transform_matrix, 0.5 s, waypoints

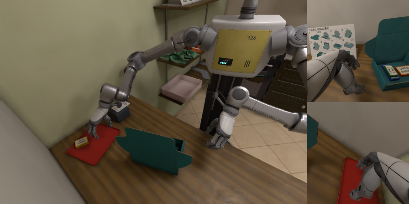R 607 -591 977, 0 1 -100, 93 -37 0, 76, tips 11 5 133, 25 97 135, 7 97 135, -11 98 131. L 493 -54 1020, 11 -46 -88, -97 -23 0, 58, tips 13 -14 134, 25 -88 135, 7 -88 135, -11 -88 131. Base. Camera 964 -83 1599, -69 -35 -63, -40 91 -7
right matrix: 0.369 0.929 -0.002 0.607 0.929 -0.369 0.006 -0.591 0.004 -0.004 -1.000 0.977; gripper: 0.076; thumb: 0.011 0.005 0.133; index: 0.025 0.097 0.135; middle: 0.007 0.097 0.135; ring: -0.011 0.098 0.131
left matrix: 0.201 -0.973 0.109 0.493 -0.859 -0.229 -0.458 -0.054 0.471 -0.002 -0.882 1.020; gripper: 0.058; thumb: 0.013 -0.014 0.134; index: 0.025 -0.088 0.135; middle: 0.007 -0.088 0.135; ring: -0.011 -0.088 0.131
base: 0.000 0.000 0.000

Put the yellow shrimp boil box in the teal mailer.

right matrix: 0.611 0.791 0.003 0.676 0.791 -0.611 -0.003 -0.736 -0.001 0.004 -1.000 0.956; middle: 0.007 0.098 0.135
left matrix: 0.201 -0.974 0.109 0.493 -0.859 -0.229 -0.458 -0.054 0.471 -0.001 -0.882 1.020; gripper: 0.057; thumb: 0.012 -0.014 0.134; ring: -0.011 -0.089 0.131
